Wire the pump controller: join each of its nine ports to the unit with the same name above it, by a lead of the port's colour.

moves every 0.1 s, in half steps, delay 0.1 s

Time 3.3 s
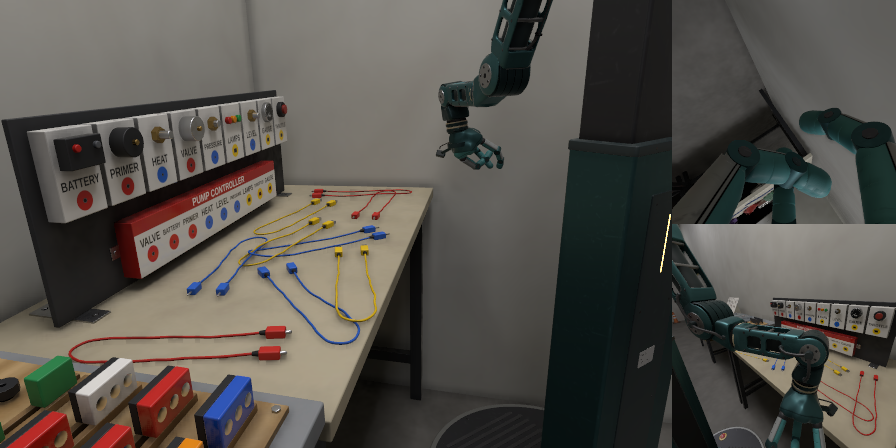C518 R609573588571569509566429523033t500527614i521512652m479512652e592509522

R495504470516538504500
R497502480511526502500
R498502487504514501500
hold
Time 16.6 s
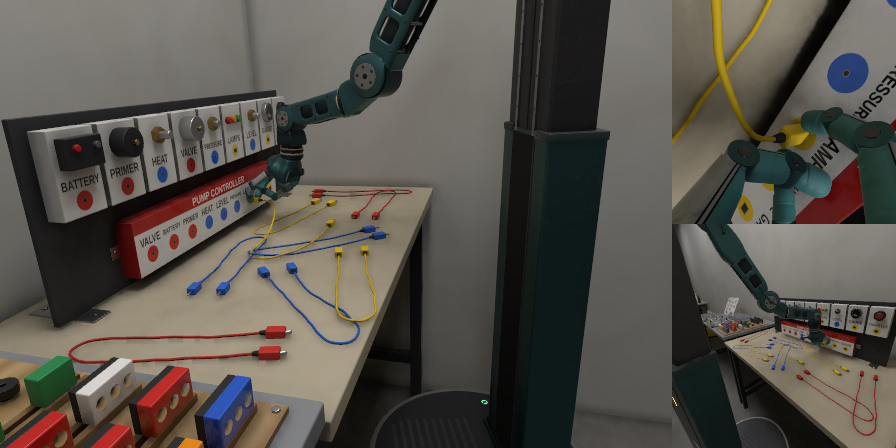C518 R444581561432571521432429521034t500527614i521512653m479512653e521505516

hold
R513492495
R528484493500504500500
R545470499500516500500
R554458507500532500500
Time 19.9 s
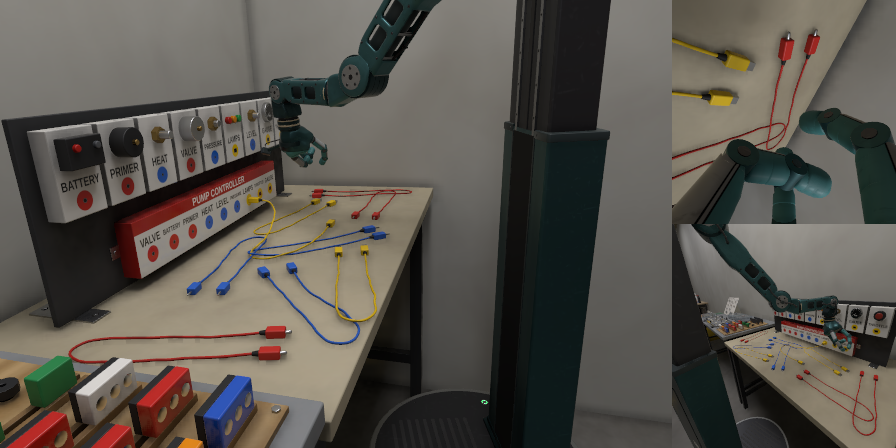C518 R480567596536571561536429561033t500527614i521512653m479512653e515507527

R501540499e500542500
R500538497e500540500
R499536499e500538500
R500538500e499538501
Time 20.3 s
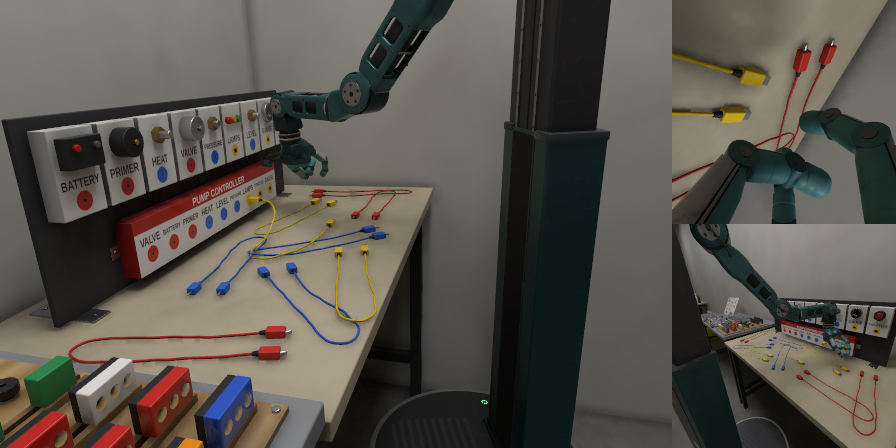C518 R480575595536571561536429561033t500527614i521512653m479512653e515516527

R500534500e500540500
R500522500e500538500
hold
hold
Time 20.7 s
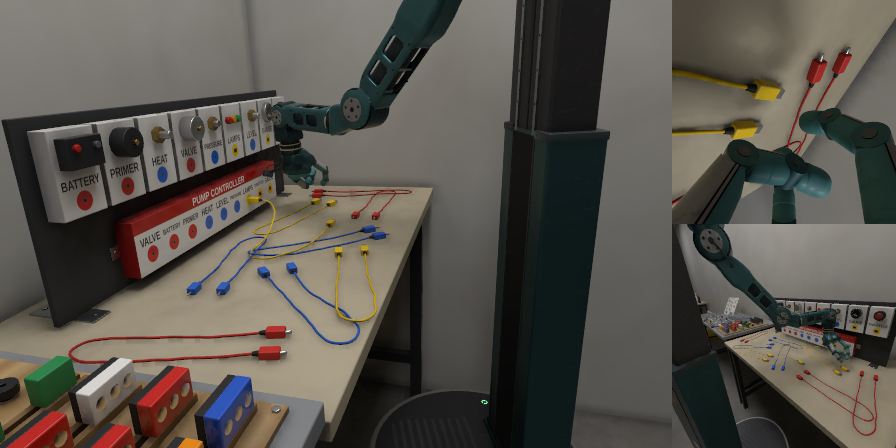C518 R480580595536571561536429561033t500527614i521512653m479512653e515523527

hold
hold
hold
R499510501
R496520502
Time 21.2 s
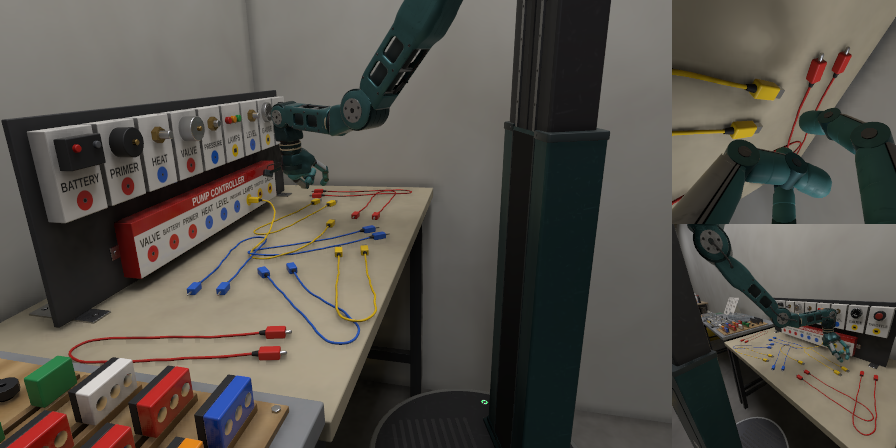C518 R480580595536571561536429561034t500527614i521512653m479512653e515522527

R492534503500502500500
R490546505
R490548505500502500500
R492542503
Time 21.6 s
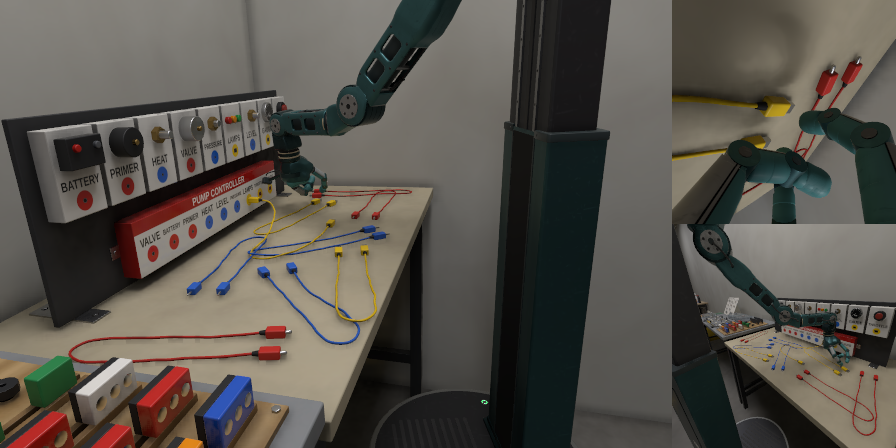C518 R479588596537571560537429560033t500527614i521512653m479512653e511518530

R493530502
R496518502
R497508500
hold
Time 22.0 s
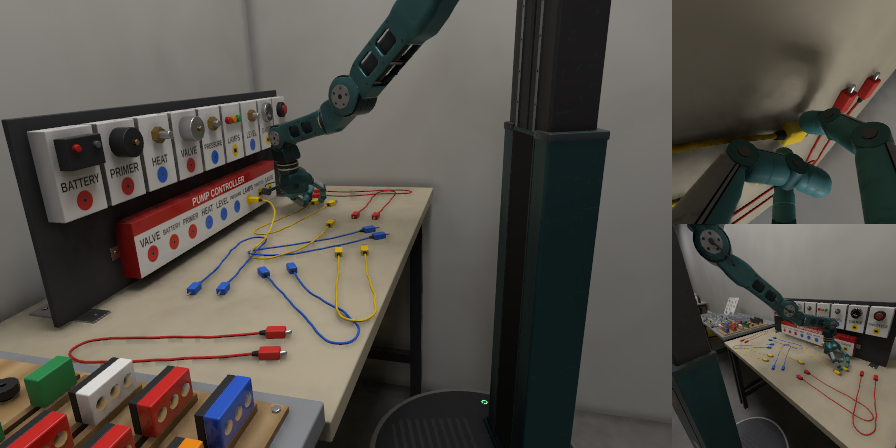C518 R478594597537571560537429560033t500527614i521512653m479512653e508515532

hold
hold
Ri492495500m509495500
Ri482490492m518490492
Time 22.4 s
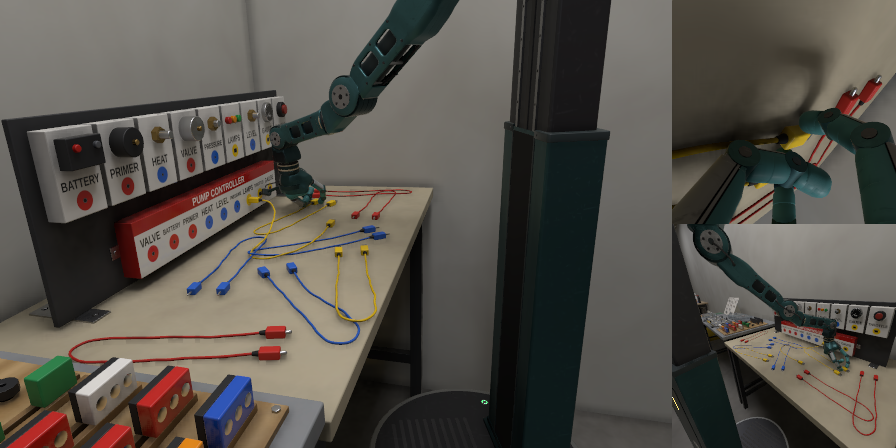C518 R478594597536571560537430560033t500527614i520512653m480512653e508515532

Ri482489491m519489491
Ri481489488m520489488
Ri481489487m519489487
hold
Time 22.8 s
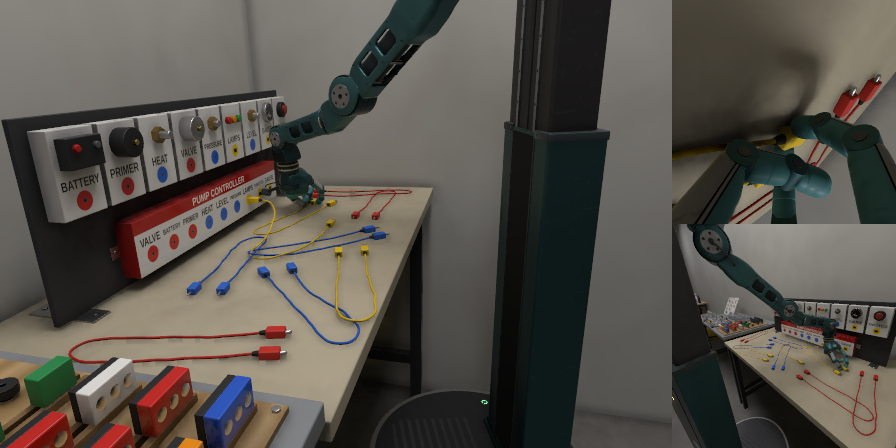C518 R478594597536571560537429560023t500527614i513508651m486508652e508515532

Rm519489488
hold
hold
R501486499
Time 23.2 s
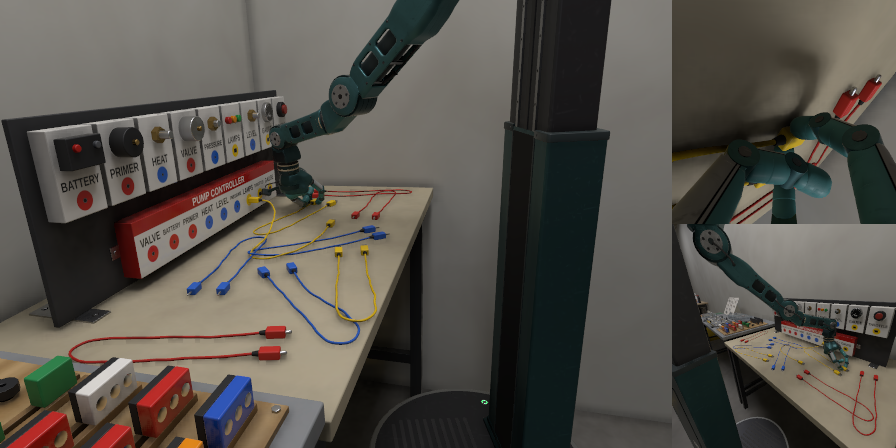C518 R478594597536571560537429560023t500527614i513508651m486508651e508515532

R506470497499500499500
R510456493499488499500
R514448488501476499500
R512456484501462499500
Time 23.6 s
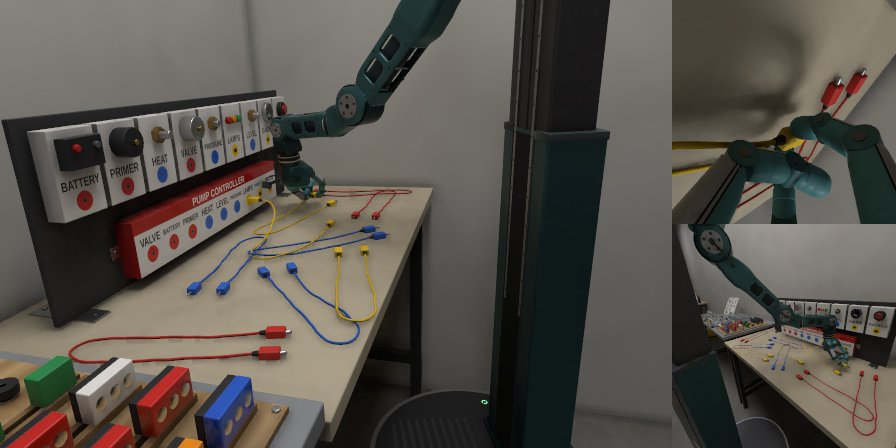C518 R479586595531571563531430564023t500527614i513508651m486508651e515523526

R507472484501448499500
R502486486501440499500
R498494487501438499500
R498496490501438499500
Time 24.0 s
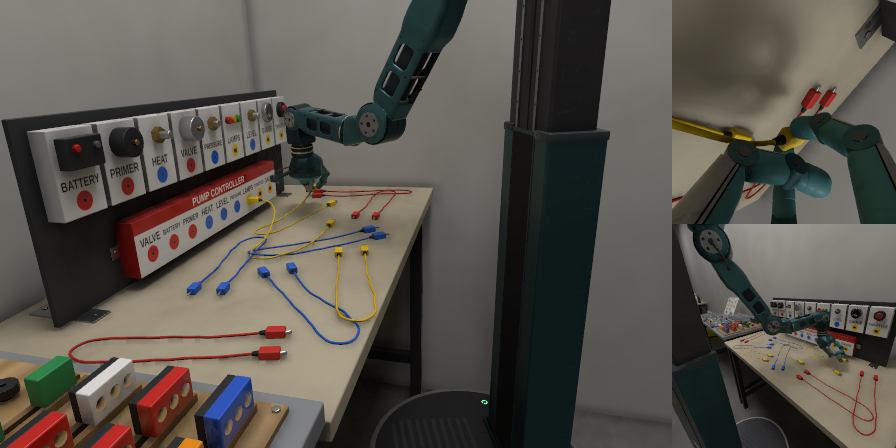C518 R478582592503571571503429570023t500527614i513508651m486508651e525531519

R498496490501438499500
R498496490500438500500
R497496492500438500500
R496496493501438499500
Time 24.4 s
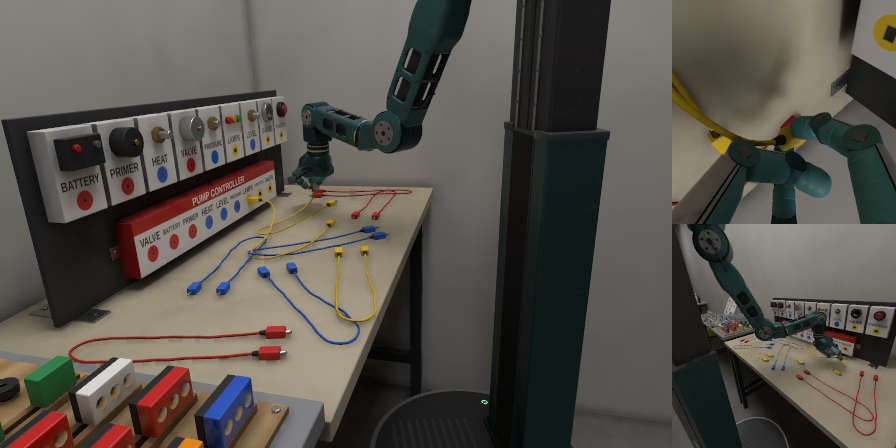C518 R477581590471570565471429564023t500527614i513508651m486508651e533535515

R494494495501438499500
R496496496500438500500
R494496497500438500500
R484496499500438500500
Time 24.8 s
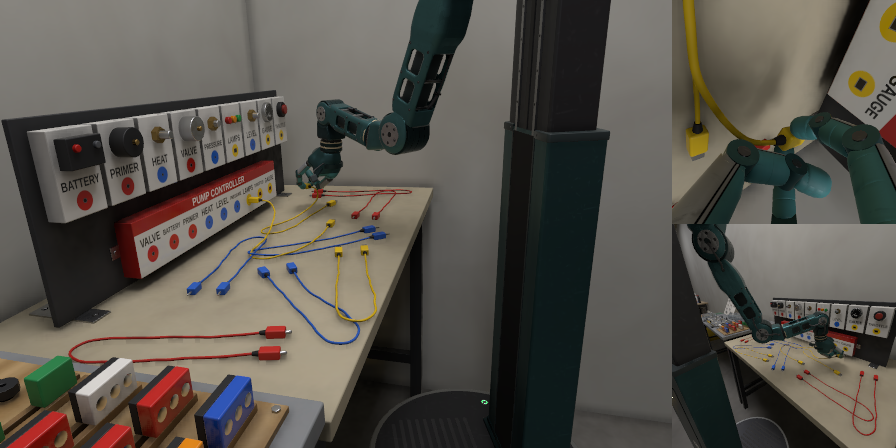C518 R475580589445570546446429545023t500527614i513508651m486508651e536535517

R472498504500440500500
R455502510500450500500
R441506516501466499500
R442506514501482499500
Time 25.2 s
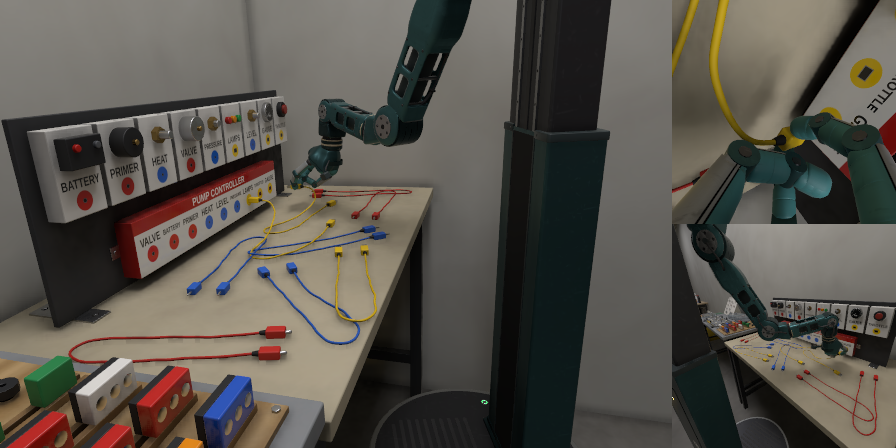C518 R466580590433570524434429523023t500527614i513508651m486508651e531530526

R458504510500494500500
R479502505
hold
hold
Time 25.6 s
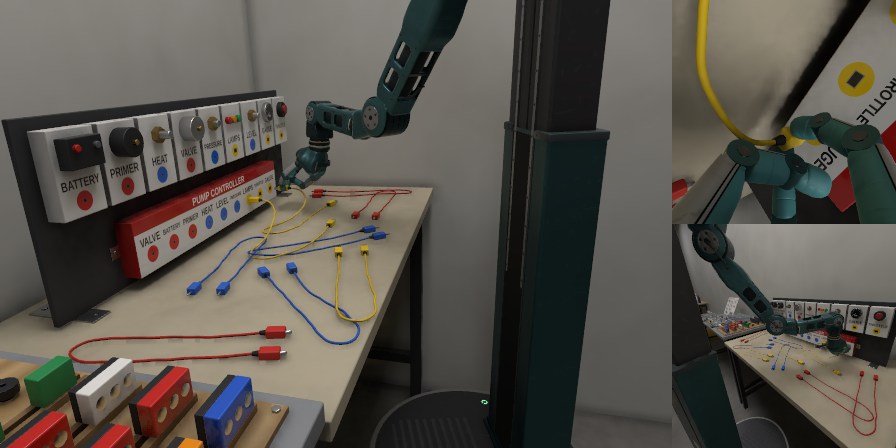C518 R460581592432570522433429521023t500527614i513508651m486508651e527527529

hold
R500500500
R496502502
R492502503500498503500
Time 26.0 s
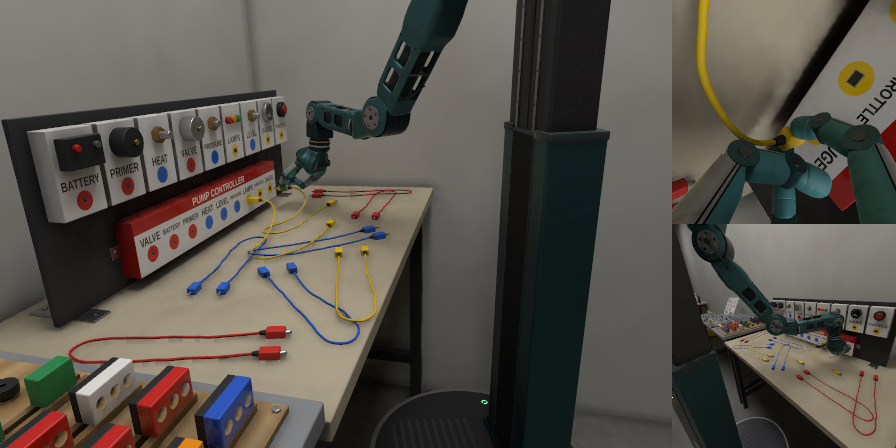C518 R460581592432570522433429521023t500527614i513508651m486508651e527527529

R487500505
R486500506
R485500505
R485498505
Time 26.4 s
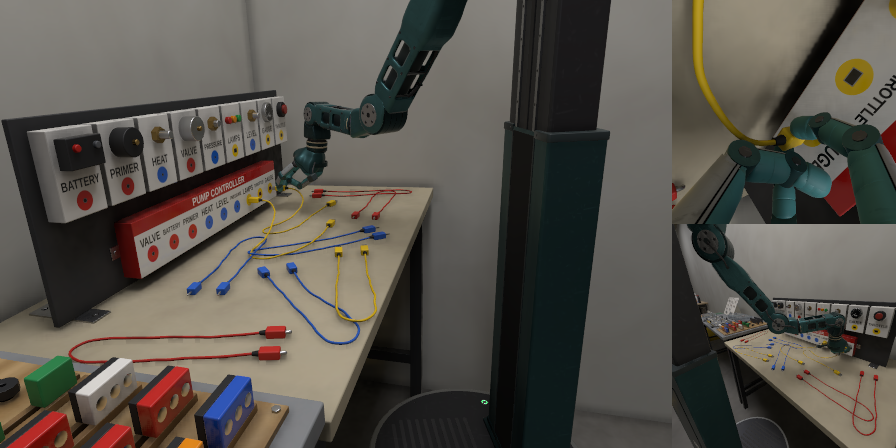C518 R457581593431569521434428520023t500527614i513508651m486508651e525525531

R486498503
R492500500
R494500500
hold
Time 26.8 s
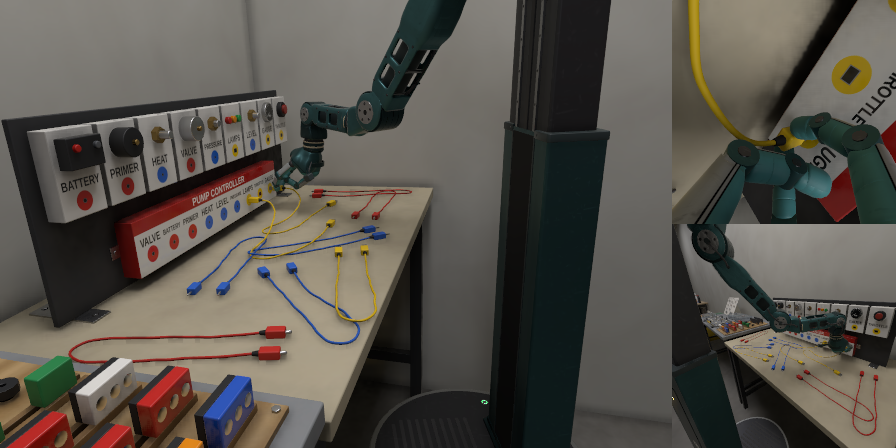C518 R456581593431569521434428520023t500527614i513508650m486508651e524524532

hold
R483500503
R472500507
R465498508
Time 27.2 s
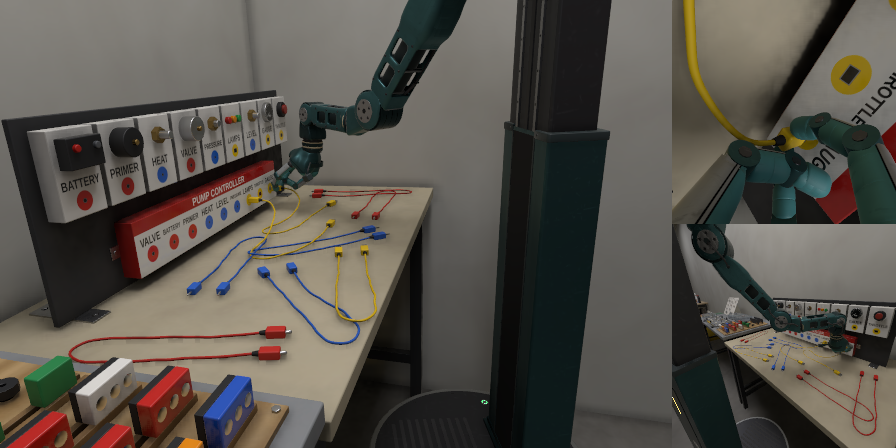C518 R454581594432570521433428521022t500527614i513507650m486508651e522523533

R465498508
R471500508
hold
hold
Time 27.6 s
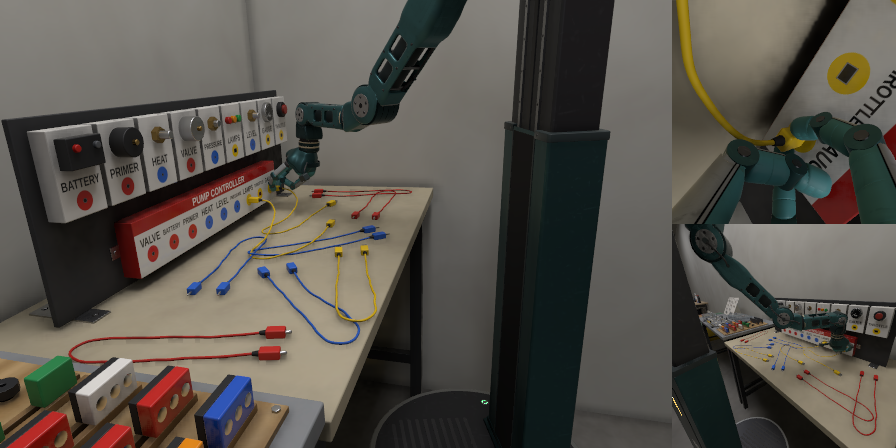C518 R453581594432570521433429521022t500527614i513508649m486508650e520521535

R482498505
R490496502
R499498499
R506498497
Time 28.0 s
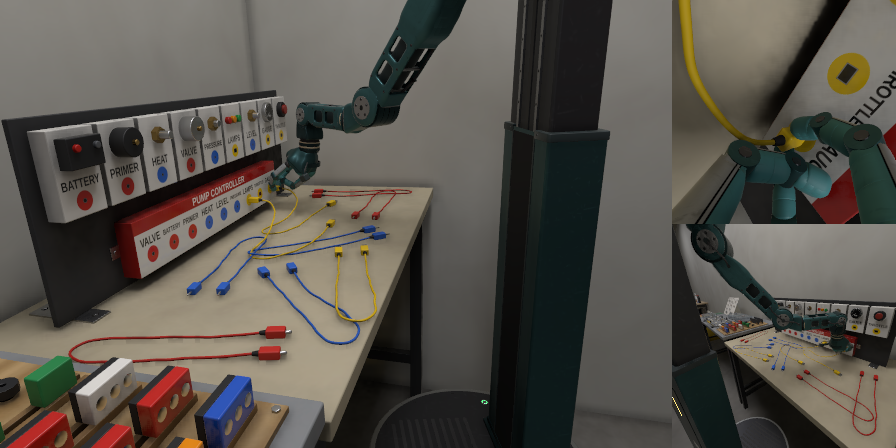C518 R453581594431569521434428521023t500527614i513508650m486508650e521523533

R504498496
hold
hold
R503498497i499499497m501499498
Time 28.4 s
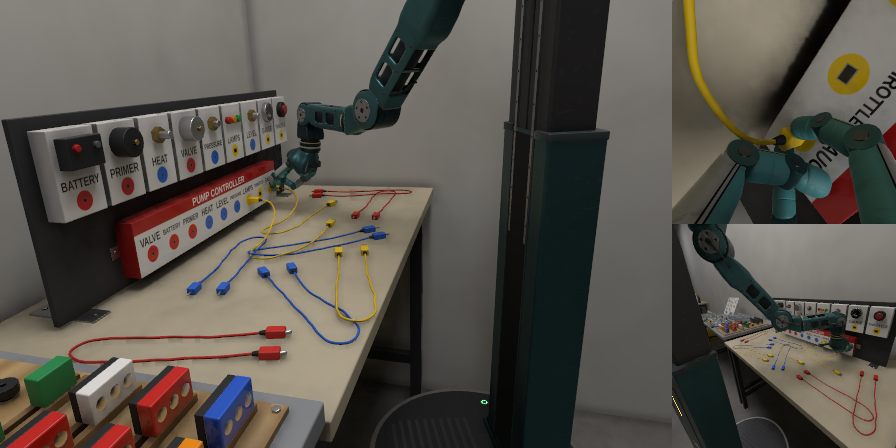C518 R453581594431569522434428520023t500527614i513508650m486508651e522523533

Ri509505498m490506499
Ri509505498m491505498
Ri510506498m491505497
R501500499i505503502m497502501
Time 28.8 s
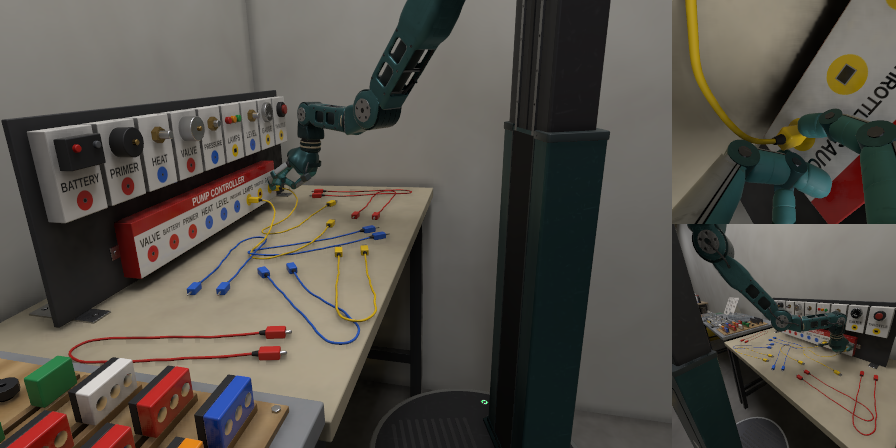C518 R454581593431569521434428520036t500527614i522513648m477513649e522523533

Ri500500504m501499503
Ri496498504m503498504
Ri496498502
Rm502499501
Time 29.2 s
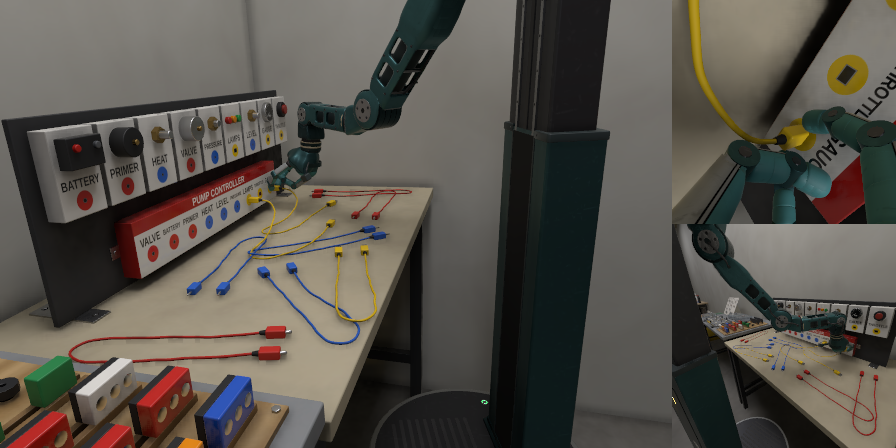C518 R454581593431569521434428520035t500527614i521512652m478513652e522523533

hold
hold
R514494497
R529484492500504500500
R546474486499518499500
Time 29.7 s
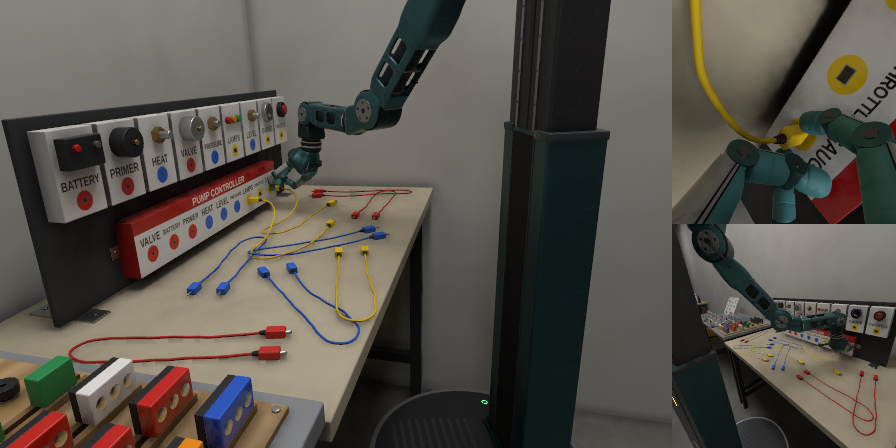C518 R456580593431569522434428520034t500527614i520512652m479512653e525525531

R553470481499534499500
R538478486500550500500
R517490494500562500500
R503496500500566500500
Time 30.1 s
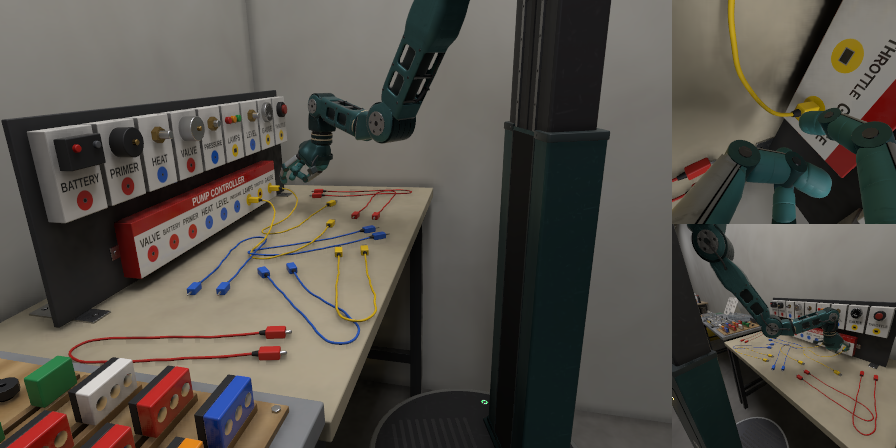C518 R465575591440570540442428539034t500527614i520512652m479512653e529531522

R501500501500566500500
R508500500500566500500i500500501
R517498499499566499500
R524498498497566500500
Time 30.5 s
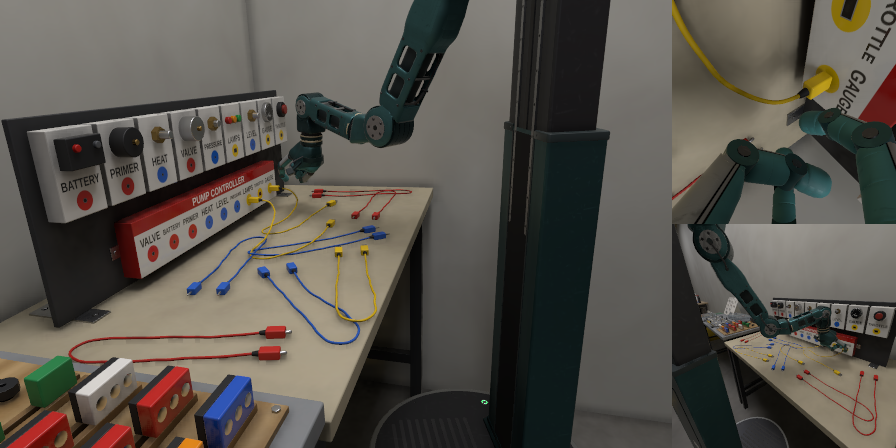C518 R467575591467570563467429562034t500527614i521512652m479512653e526532519

R531498496499566501500
R538500495500566500500
R547498494500566500500
R551500493500566500500
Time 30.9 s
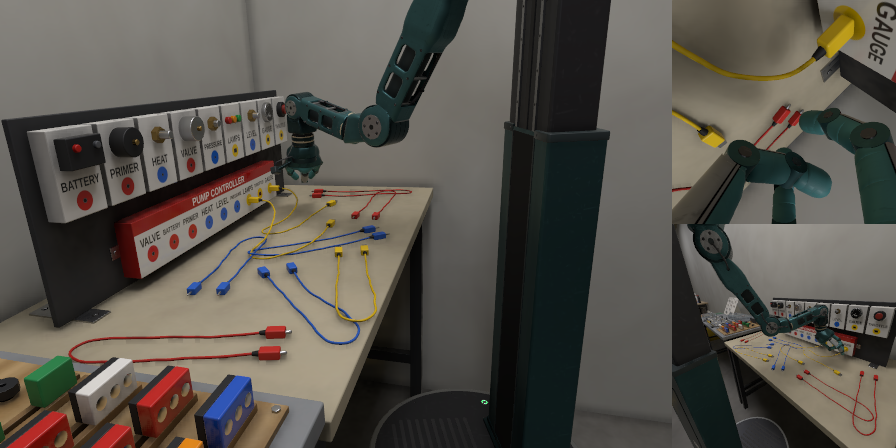C518 R475575591500570571500429570034t500527614i521512653m479512653e524531519

R554502496500566500500
R551512496499558501500
R542520496499548501500
R524526498500530500500
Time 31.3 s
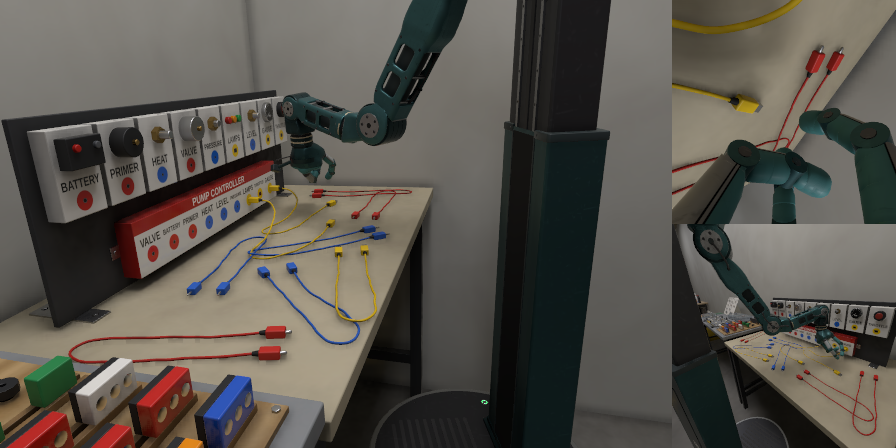C518 R487576589530571564531430564034t500527614i521512653m479512653e523530520

R511526500500514500500
R503518500
hold
hold
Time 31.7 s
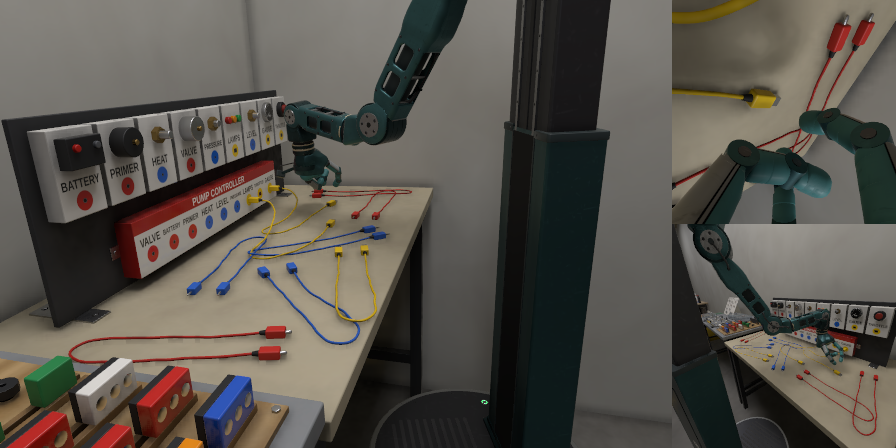C518 R489581589537571560537430560034t500527614i521512653m479512653e523530520

R500498500
R500500500
R500508500
R500518500
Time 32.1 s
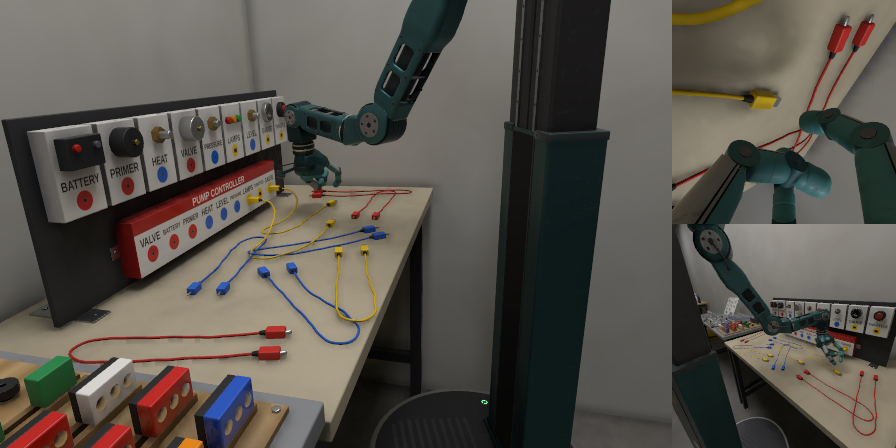C518 R489581589536571560537430561034t500527614i521512653m479512653e523530520

R500532500
R500544500
R500546500
R500540500500500500500
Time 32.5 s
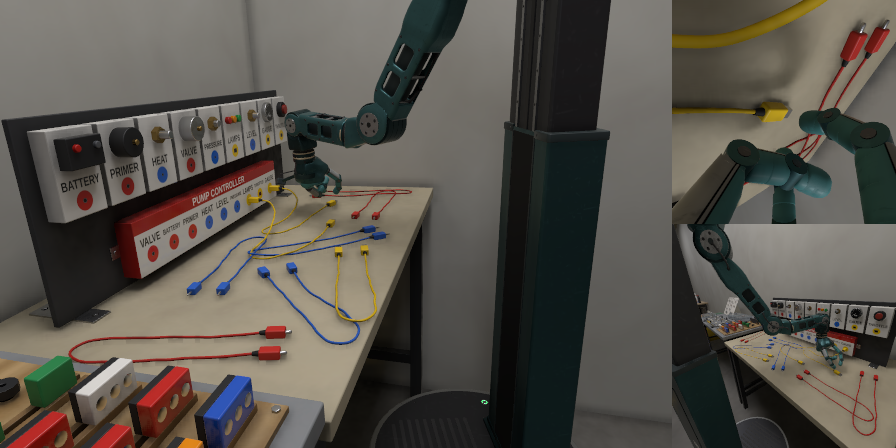C518 R489588589536571560537429561034t500527614i521512653m479512653e523530520

R500530500
R500518500
R500508500500500500500
hold
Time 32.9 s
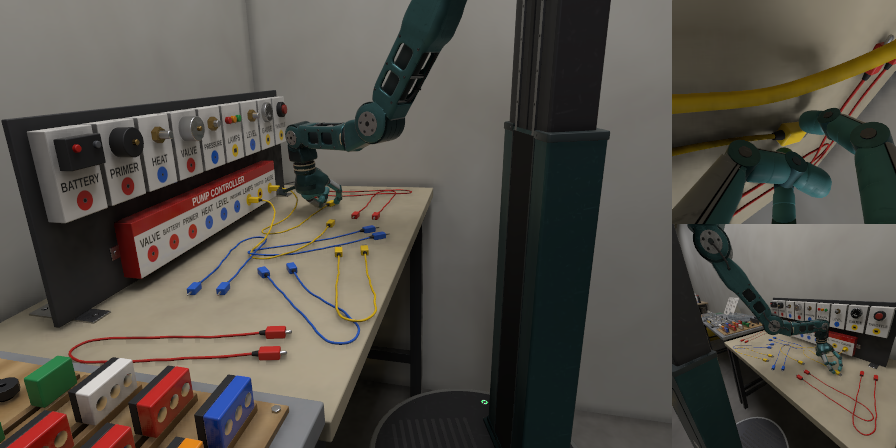C518 R489594589537571560537429560034t500527614i521512653m479512653e522529521

hold
Ri492495500m509495500
Ri482489492m518490492
Ri481489490m519489491
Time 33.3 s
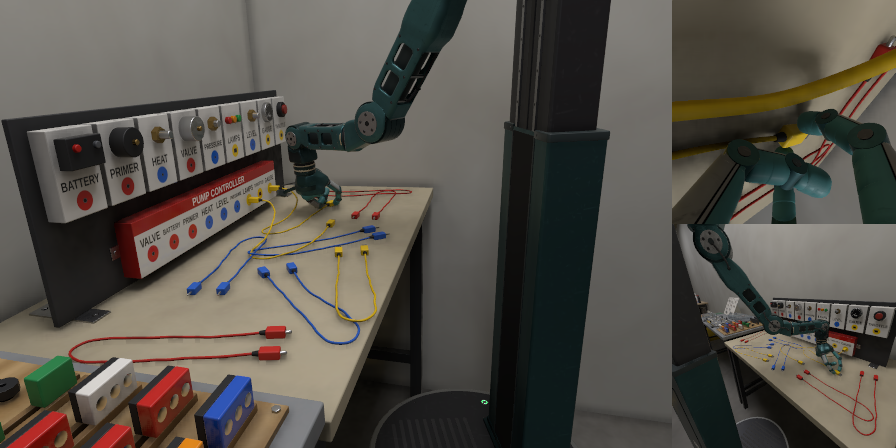C518 R489594589537571560537429560024t500527614i515508652m485509652e522529521

Ri480489488m520489488
Ri481489488m519489488
Ri481489487
hold
hold
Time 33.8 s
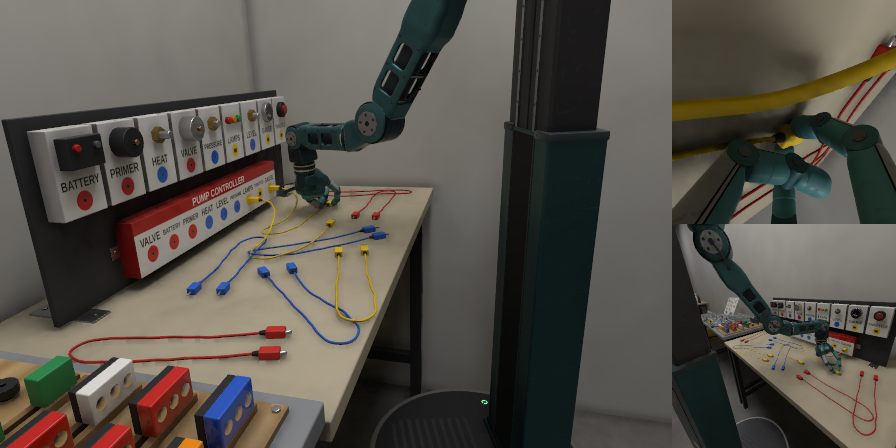C518 R489594589537571560537429560023t500527614i513508651m486508651e522529521

Ri481489488
hold
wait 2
R500490500e499490501
R500474500e499474501
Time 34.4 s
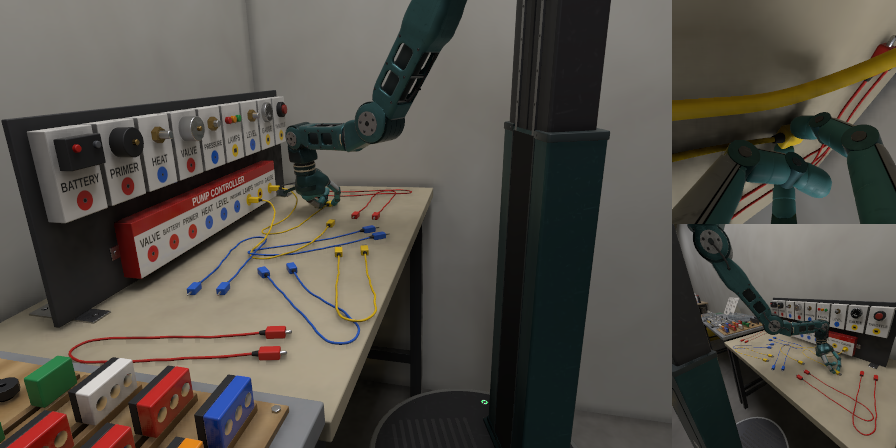C518 R489594589537571560537429560023t500527614i513508651m486508651e522529521

R500460500e500460500
R500458500e500458500
R501468499e500466500
R500484500
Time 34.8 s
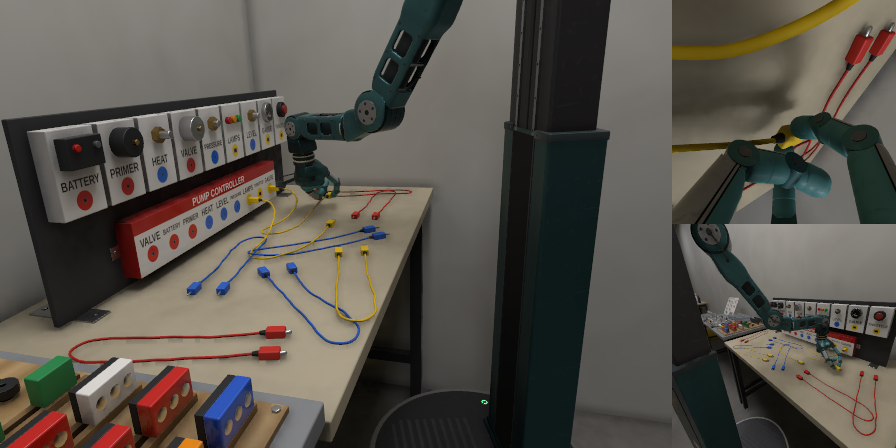C518 R489586589537571560537429560023t500527614i513508651m486508651e522521521

hold
hold
hold
hold
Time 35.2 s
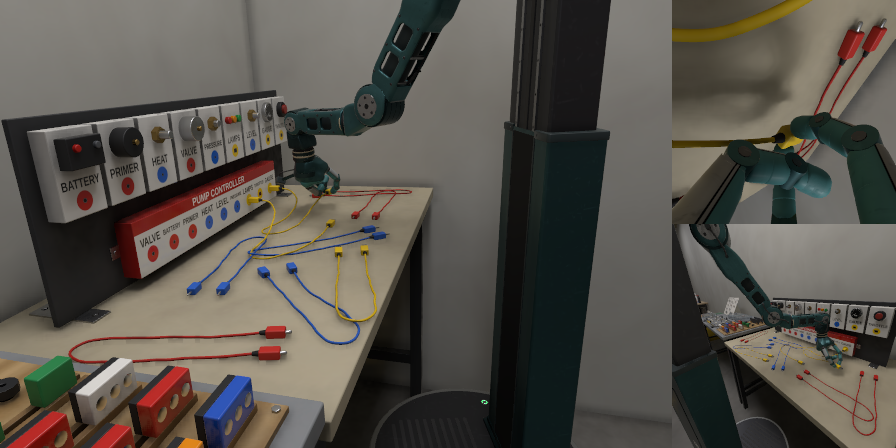C518 R489585589537571560537429560023t500527614i513508651m486508651e522520521

R499486499501496499500
R499472499503488497500
R494452497506472497500
R491436497508458497500
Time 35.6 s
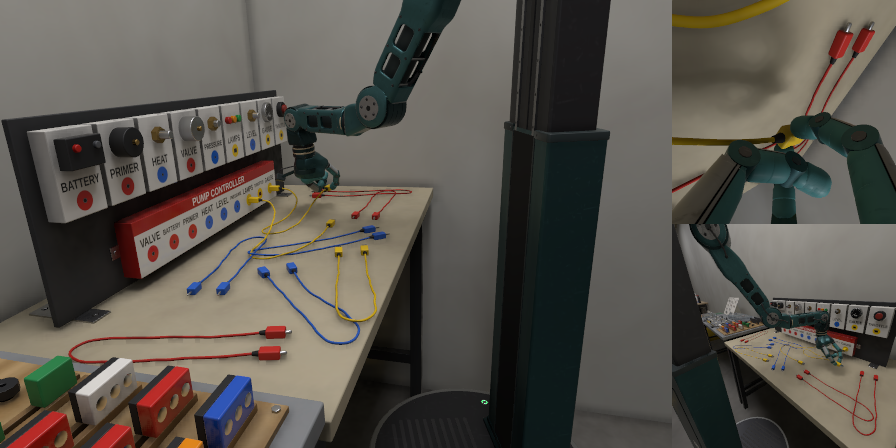C518 R488579589531569565530428562023t500527614i513508651m486508651e525522518

R492426500511448497500
R490424502514444497500
R489426503514442497500
R490430505513442498500
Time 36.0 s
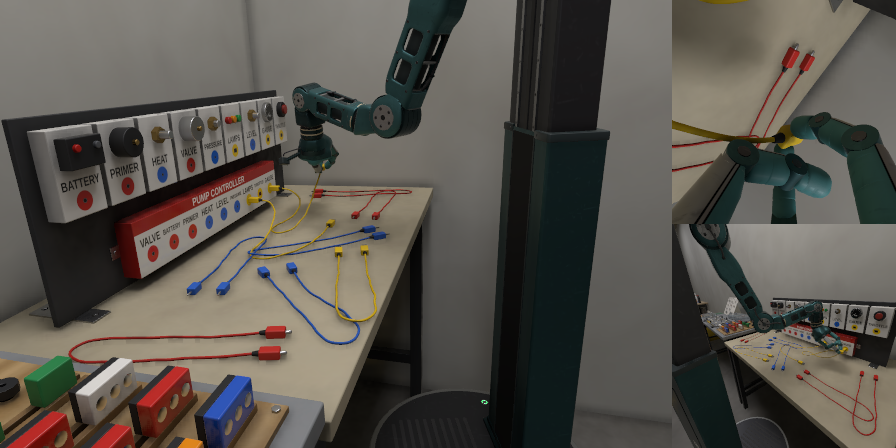C518 R485563590503562578503422562023t500527614i513508651m486508651e532527512

R489436506510442501500
R489444509507440501500
R489452509506440500500
R489460509504440501500
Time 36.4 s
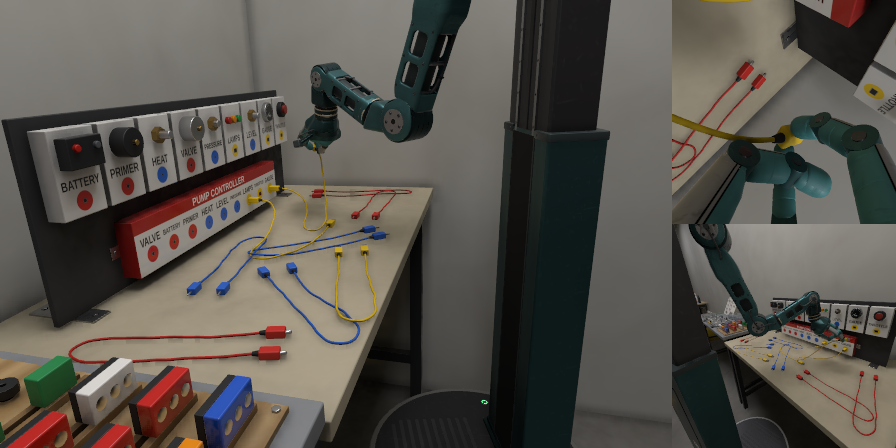C518 R482550591468558575478418553023t500527614i513508651m486508651e537528511

R488470510503440500500
R486478512500440497500
R483484512497440497500
R479490513496440496500
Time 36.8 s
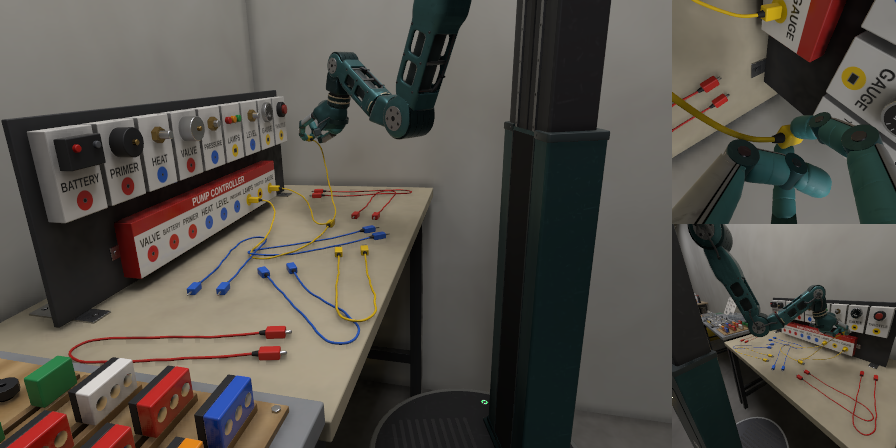C518 R478545593439558554457419539023t500527614i513508651m486508651e538526518

R467492518494440492500
R454496523494446486500
R443500523495462485500
R438504519495478485500
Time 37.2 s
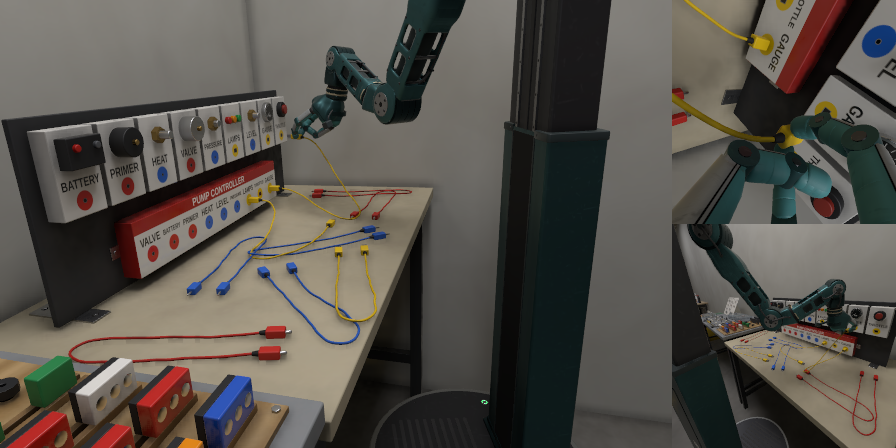C518 R469545597429565526439424522023t500527614i513508651m486508651e530518532

R451504514495490487500
R468502508497498492500
R486502503
R497500500
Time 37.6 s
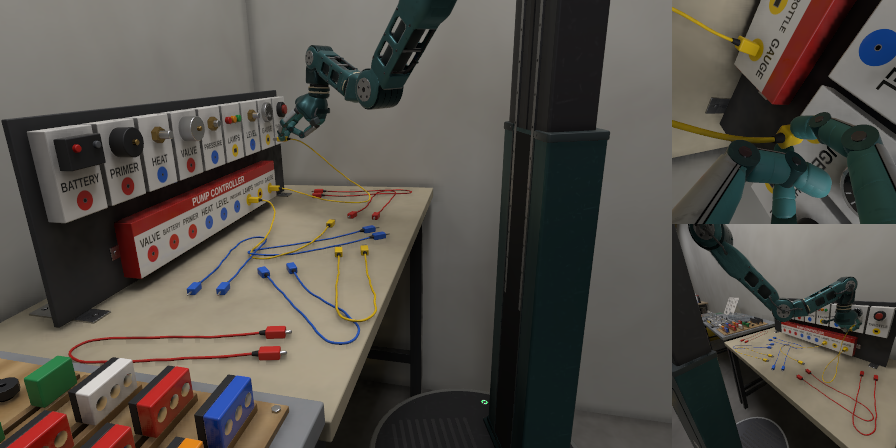C518 R461546599432571521433429521023t500527614i513508651m486508651e524512538

R501498501500500500500
hold
R500500500
hold
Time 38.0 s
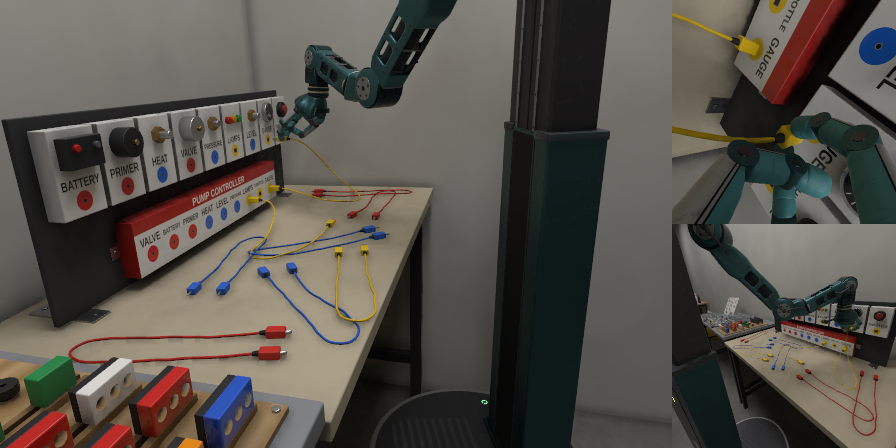C518 R462546599432571521433429521023t500527614i513508651m486508651e524512538

R497500500
R493500502500498500500
R489500503
R486500503
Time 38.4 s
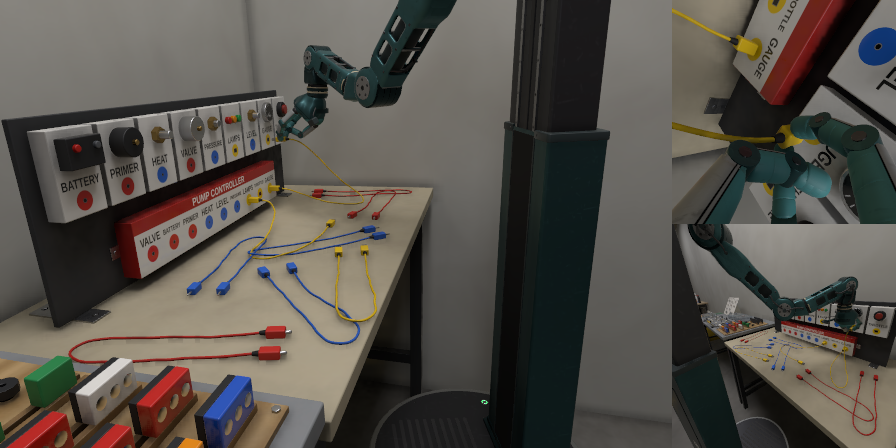C518 R460546599432571520432429520023t500527614i513508651m486508651e523511538

R483500503
R483498503
R486498503
R490500505
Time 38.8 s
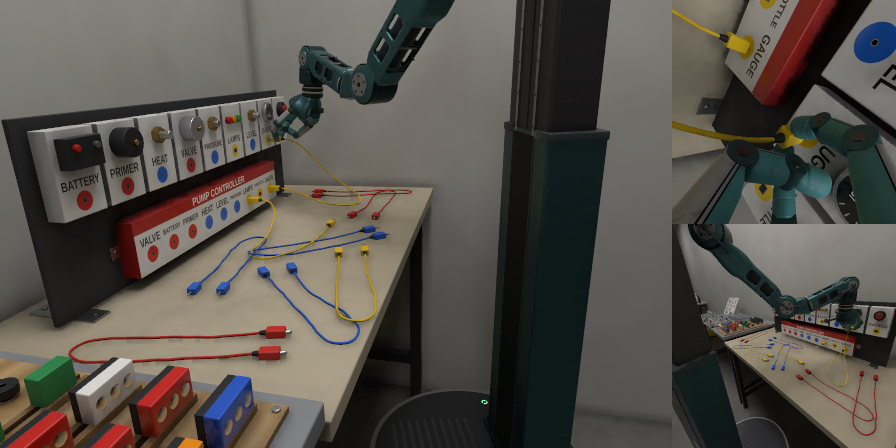C518 R457545600432571520432429521023t500527614i513508651m486508651e521509539

R492500503
hold
hold
R499500499
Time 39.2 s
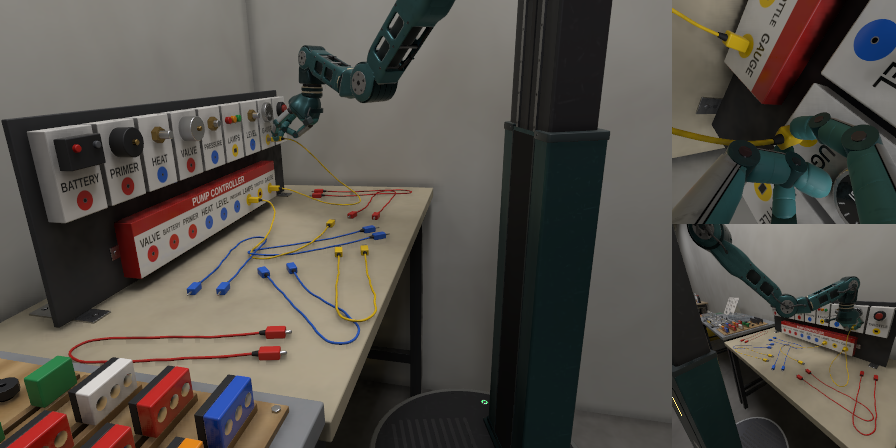C518 R457545600432571520432429521023t500527614i513507651m485508651e521509540

R507500496
R515502495
R518502495
R513498495
